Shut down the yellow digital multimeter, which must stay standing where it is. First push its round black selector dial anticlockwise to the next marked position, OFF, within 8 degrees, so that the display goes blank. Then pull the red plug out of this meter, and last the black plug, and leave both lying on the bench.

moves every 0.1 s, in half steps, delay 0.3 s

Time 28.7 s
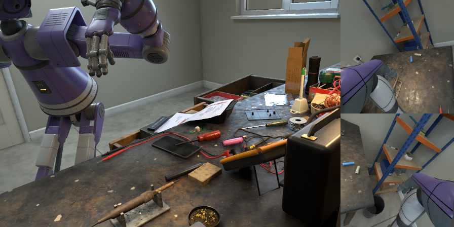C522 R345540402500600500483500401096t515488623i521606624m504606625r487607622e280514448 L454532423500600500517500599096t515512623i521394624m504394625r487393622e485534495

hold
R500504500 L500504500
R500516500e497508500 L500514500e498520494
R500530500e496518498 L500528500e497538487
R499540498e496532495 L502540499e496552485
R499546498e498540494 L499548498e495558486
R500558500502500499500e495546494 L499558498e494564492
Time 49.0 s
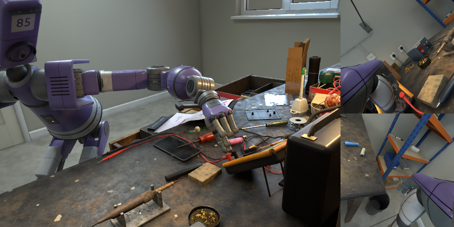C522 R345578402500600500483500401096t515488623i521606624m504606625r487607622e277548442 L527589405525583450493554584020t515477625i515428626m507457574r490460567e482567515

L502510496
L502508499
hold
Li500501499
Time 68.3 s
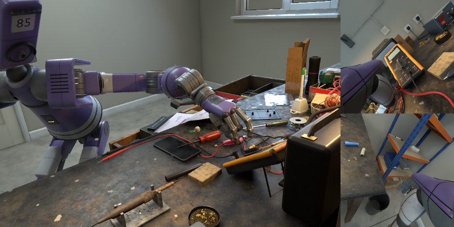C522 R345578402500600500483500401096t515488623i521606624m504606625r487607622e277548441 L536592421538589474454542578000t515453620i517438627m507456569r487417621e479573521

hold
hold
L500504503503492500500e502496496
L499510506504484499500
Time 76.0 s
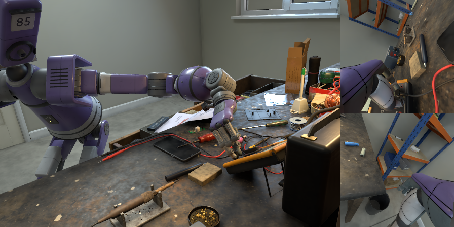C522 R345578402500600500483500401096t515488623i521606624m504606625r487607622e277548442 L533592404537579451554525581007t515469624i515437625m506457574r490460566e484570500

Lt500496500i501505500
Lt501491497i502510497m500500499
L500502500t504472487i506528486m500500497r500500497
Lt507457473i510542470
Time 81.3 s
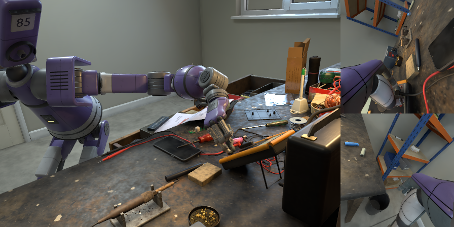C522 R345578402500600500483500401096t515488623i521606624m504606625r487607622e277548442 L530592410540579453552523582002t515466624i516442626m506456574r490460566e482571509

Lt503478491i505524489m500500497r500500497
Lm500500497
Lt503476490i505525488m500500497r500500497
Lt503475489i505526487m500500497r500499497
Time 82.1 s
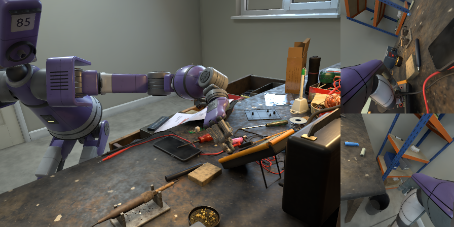C522 R345578402500600500483500401096t515488623i521606624m504606625r487607622e277548442 L530592410540579453552523582000t515463623i516445625m506456568r490459559e482571509

Lr499497512
Lr499495512
Lr499494512
Lr500492512
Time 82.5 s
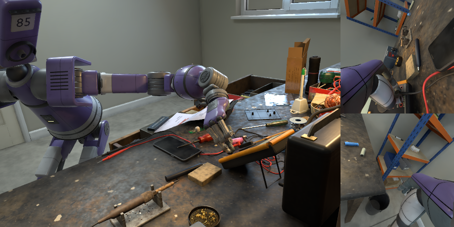C522 R345578402500600500483500401096t515488623i521606624m504606625r487607622e277548442 L530592410540579453552523582000t515463623i517445625m506456566r489460573e482571509

Lr500491511
Lr500490511
hold
hold
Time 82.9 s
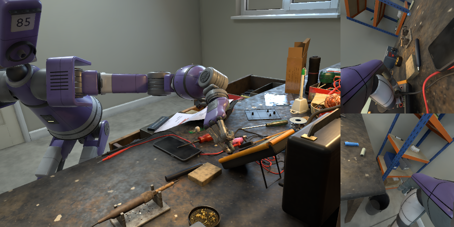C522 R345578402500600500483500401096t515488623i521606624m504606625r487607622e277548442 L530592410540579453552523582000t515463623i517445625m506456566r488452589e482571509

Lr501510501
Lr500497506
Lr500493507
Lr500487509
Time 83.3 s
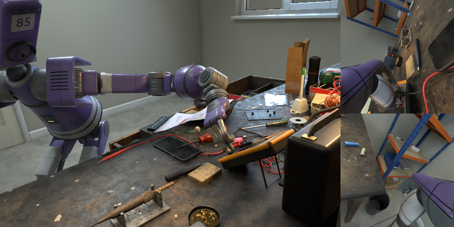C522 R345578402500600500483500401096t515488623i521606624m504606625r487607622e277548442 L530592410540579453552523582000t515463623i517445625m506456566r488444598e482571509

Lr501492507
Lr500495506
Lr500495505
Lr500495505
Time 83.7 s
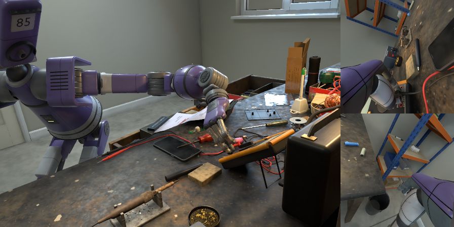C522 R345578402500600500483500401096t515488623i521606624m504606625r487607622e277548442 L530592410540579453552523582000t515463623i517445625m506456566r488439607e482571509

hold
hold
Lr500496504
Lr500495504
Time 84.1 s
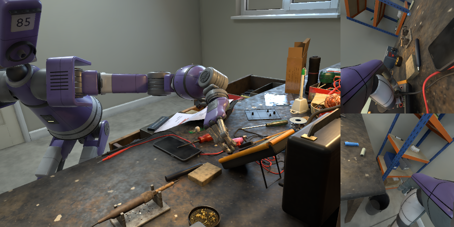C522 R345578402500600500483500401096t515488623i521606624m504606625r487607622e277548442 L530592410540579453552523582000t515463623i517445625m506456566r488432614e482571509

Lr500495504
Lr500494504
hold
hold
hold
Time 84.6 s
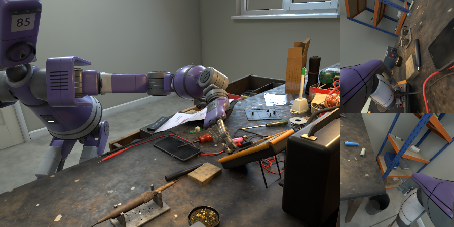C522 R345578402500600500483500401096t515488623i521606624m504606625r487607622e277548442 L530592410540579453552523582000t515463623i517445625m506456566r488426619e482571509

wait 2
L503502498505502506500
L505506496509504515500
L506508495516508523500
L509508495519508528500
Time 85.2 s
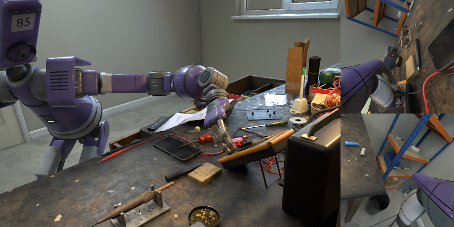C522 R345578402500600500483500401096t515488623i521606624m504606625r487607622e277548442 L530592410539579453552523582000t515463623i517445625m506456566r488422621e482571509

L508508497516506523500
L504506499512504516500
L503506500513504513500r499499501
L503506500513504513500
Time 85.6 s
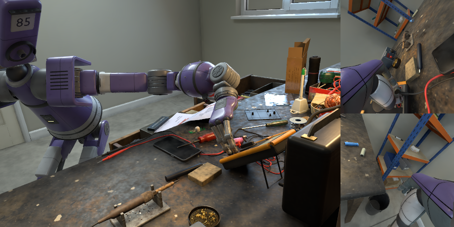C522 R345578402500600500483500401096t515488623i521606624m504606625r487607622e277548442 L531592410522589460552524582000t514463623i517445625m506456566r488422621e484567499

L503506500514502515500r499499503
L506504501515502516500
L506504501515504516500r499500503
L503504500514504515500r498499503
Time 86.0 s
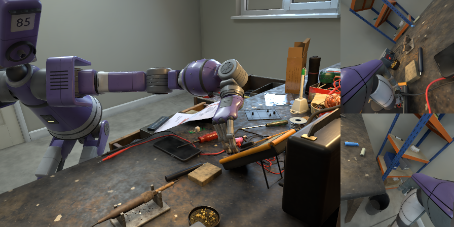C522 R345578402500600500483500401096t515488623i521606624m504606625r487607622e277548442 L531592410513592464553524581000t514463623i517445625m506456566r488422621e484564490

L498504501513502510500
hold
Lr501499498
L501510502506498501500r502497497
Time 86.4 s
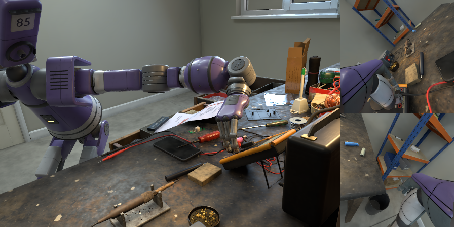C522 R345578402500600500483500401096t515488623i521606624m504606625r487607622e277548442 L531590410502595469553526581000t514463623i517445625m506456566r487423623e482558477

Lr502495496
Lr502496496
Lr500500499
Lr499503502
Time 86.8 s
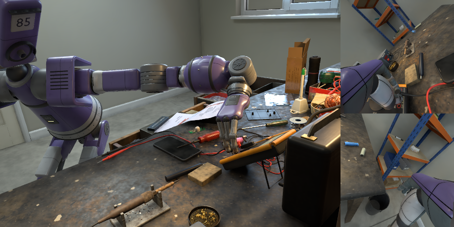C522 R345578402500600500483500401096t515488623i521606624m504606625r487607622e277548442 L531591410501596471552524582000t514463623i517445625m506456566r488421621e481556473

L500502500500500497500
L499498498499498496500
L498496501498498494500
L497494502496498495500
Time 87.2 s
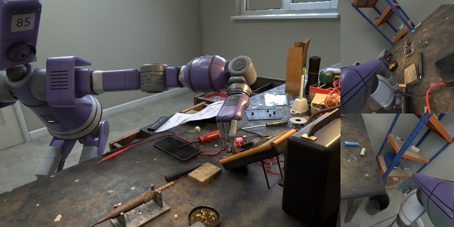C522 R345578402500600500483500401096t515488623i521606624m504606625r487607622e277548442 L530591410501596471552524582000t514463623i517445625m506456566r488420620e481556473

L495492504496498495500
L496492505496498495500
L496492505495498494500
L495492504494498492500
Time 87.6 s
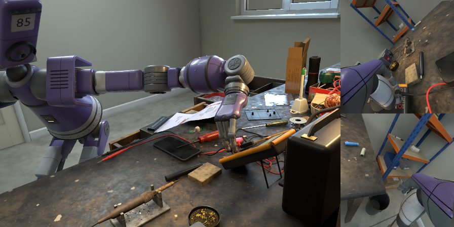C522 R345578402500600500483500401096t515488623i521606624m504606625r487607622e277548442 L530590410506595470552523582000t514463623i517445625m506456566r488421621e483560481

hold
L497498502498500497500
L498498501
L500498500500500500500
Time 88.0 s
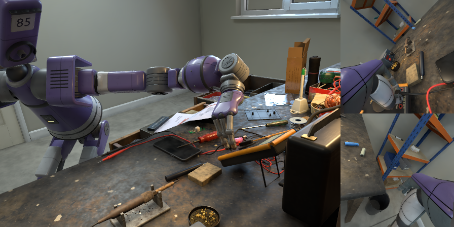C522 R345578402500600500483500401096t515488623i521606624m504606625r487607622e277548442 L530588411511594467552523582000t514463623i517445625m506456566r488421621e484563488

hold
L500500500
hold
L502502499
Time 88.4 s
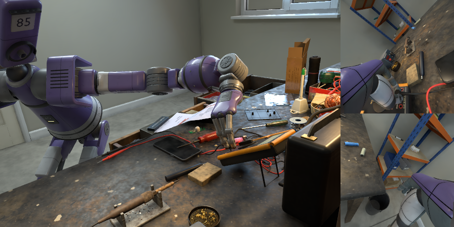C522 R345578402500600500483500401096t515488623i521606624m504606625r487607622e277548442 L529588411512593466552523582000t514463623i517445625m506456566r488421621e484564489

L502504496
L504506495
L505506496
L503506498
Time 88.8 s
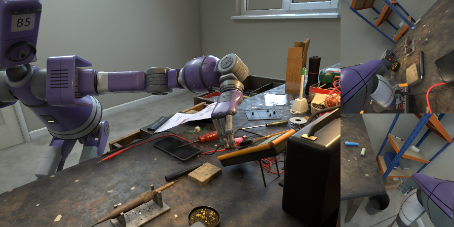C522 R345578402500600500483500401096t515488623i521606624m504606625r487607622e277548442 L530589411511593466552523582000t514463623i517445625m506456566r488421621e484563489

L502504499499500498500
L497502500495498491500
L494502502489496483500e503518556
L494502505486494478500
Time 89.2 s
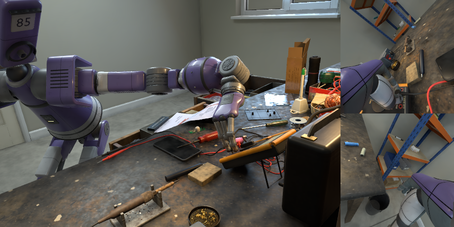C522 R345578402500600500483500401096t515488623i521606624m504606625r487607622e277548442 L530590410512593466552523582000t514463623i517445625m506456566r488421621e484563488

L494502505486494478500
L494500505488494481500
L494496505489496486500
L494494505491496489500
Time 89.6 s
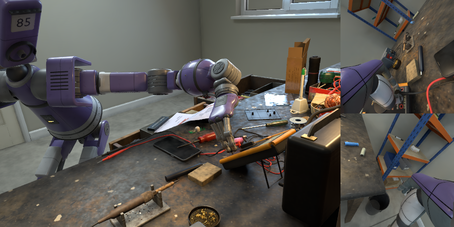C522 R345578402500600500483500401096t515488623i521606624m504606625r487607622e277548442 L530590410525588460552523582000t514463623i517445625m506456566r488421621e484566497

L494494505494498492500
L495494504496500495500
L496494505498500497500
hold
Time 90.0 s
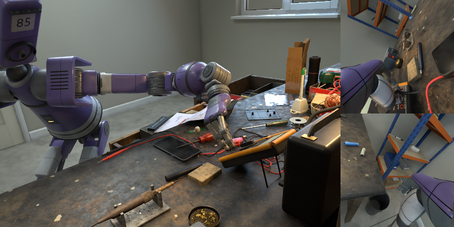C522 R345578402500600500483500401096t515488623i521606624m504606625r487607622e277548442 L529590411535582455552523582000t514463623i517445625m506456566r488421621e483570506

L498498501499500498500
hold
hold
L500500500502500503500
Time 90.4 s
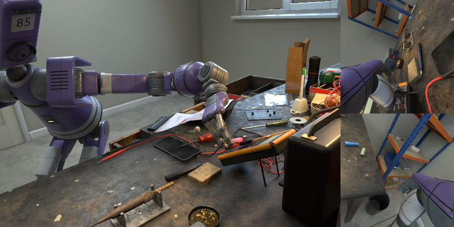C522 R345578402500600500483500401096t515488623i521606624m504606625r487607622e277548442 L529589411536581454552523582000t514463623i517445625m506456566r488421621e483571508

L502502499505502506500
L503502498506502508500
L504500499506502508500
L503498500506502508500
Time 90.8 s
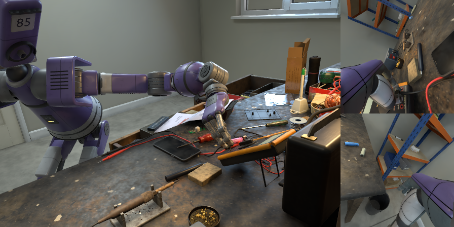C522 R345578402500600500483500401096t515488623i521606624m504606625r487607622e277548442 L528589411535582454552523582000t514463623i517445625m506456566r488421621e483571508

L502498499506502511500
L503498498506502511500
L503496498506502508500
L500498500504502505500
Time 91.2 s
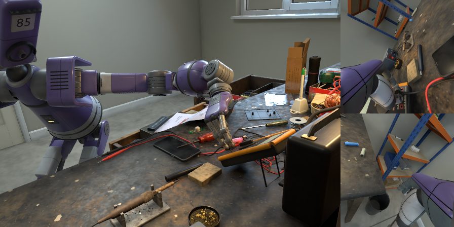C522 R345578402500600500483500401096t515488623i521606624m504606625r487607622e277548442 L529589411529586457552523582000t514463623i517445625m506456566r488421621e483569504

hold
hold
hold
L502502499509502508500
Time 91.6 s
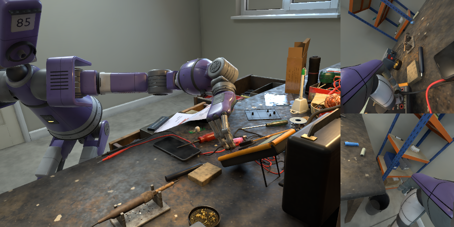C522 R345578402500600500483500401096t515488623i521606624m504606625r487607622e277548442 L529589411524588460552523582000t514463623i517445625m506456566r488421621e484567500

L502502499516502518500
L502502496522504521500
L503502498522504521500
L502502496518502517500
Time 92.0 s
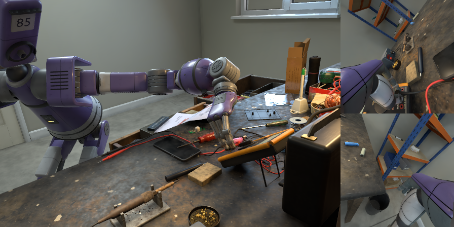C522 R345578402500600500483500401096t515488623i521606624m504606625r487607622e277548442 L529590411520591463552522582000t514463623i517445625m506456566r488421621e484567498

L502504496515500509500
L502504499511500504500
L503506500511500504500r499501502
L503504500512500503500r498501503
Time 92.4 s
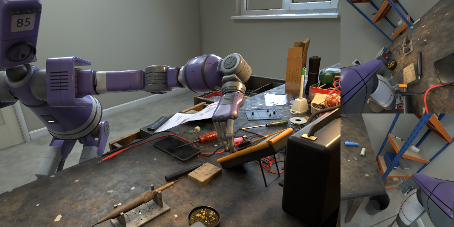C522 R345578402500600500483500401096t515488623i521606624m504606625r487607622e277548442 L529590411506597475551518584000t514463623i517445625m506456566r488421621e484560484

L503502500512498503500
L503504500512498503500r498500503
L503504500510498503500r498499502
L500498500504500499500
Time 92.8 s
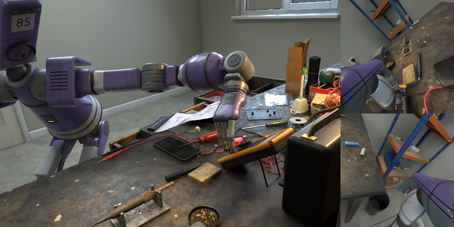C522 R345578402500600500483500401096t515488623i521606624m504606625r487607622e277548442 L529589411504598481551514585000t514463623i517445625m506456566r487423622e482557476

L498494504501498494500
L496492505497498492500r502500497
L495492506495498491500
L495494504493498488500
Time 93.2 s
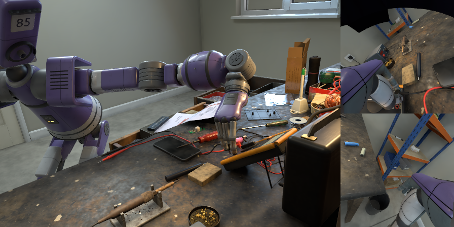C522 R345578402500600500483500401096t515488623i521606624m504606625r487607622e277548442 L529589411503599485550511586000t514463623i517445625m506456566r485422624e480554471

L494494505492498486500
L495496504494500492500
hold
hold
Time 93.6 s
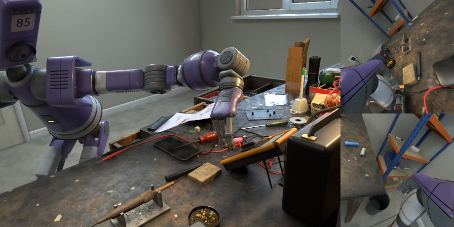C522 R345578402500600500483500401096t515488623i521606624m504606625r487607622e277548442 L528588412512598482550510586000t514463623i517445625m506456566r487422621e483560483

hold
L500500503499490498500
L497500502498478497500e504512545
L495500504496470495500
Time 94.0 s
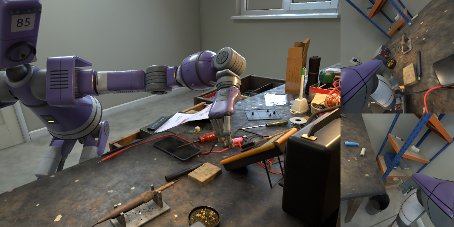C522 R345578402500600500483500401096t515488623i521606624m504606625r487607622e277548442 L528587412514597480550511586000t514463623i517445625m506456566r487422621e484562487

L495498504496466495500
L497500502496466495500
L496500501496464495500e499506541
L494500502496464495500
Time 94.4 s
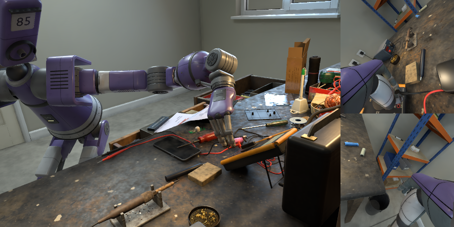C522 R345578402500600500483500401096t515488623i521606624m504606625r487607622e277548442 L528587413520596481535511593000t514463623i517445625m506456566r487422621e484564494

L495498504496464495500
L497500502498464497500
L496502501498464497500
L497502502498464497500
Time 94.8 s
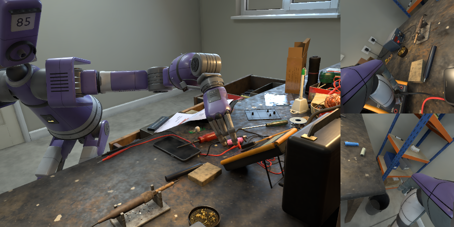C522 R345578402500600500483500401096t515488623i521606624m504606625r487607622e277548442 L527587413528595485510512599000t514463623i517445625m506456566r487422621e484566503

L497504502499462496500e499488511
L497504502499462496500
L497506502499464496500
L498506501499464496500
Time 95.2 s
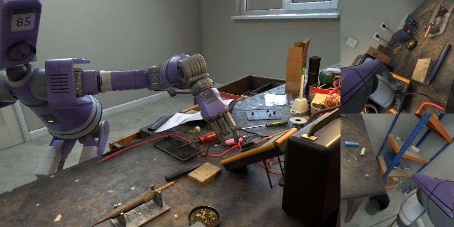C522 R345578402500600500483500401096t515488623i521606624m504606625r487607622e277548442 L527587414534594492484514598000t514463623i517445625m506456566r487422621e483566508

L498508501500462497500
L498508501500462497500
L500508503499462496500
L500506503499464496500
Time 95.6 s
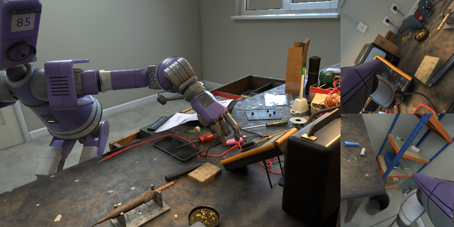C522 R345578402500600500483500401096t515488623i521606624m504606625r487607622e277548442 L526589415538593502458515590000t514463623i517445625m506456566r487422621e483564507

L498506501499464496500
L498510501500462497500
L500512500502462496500
L500516500502464496500
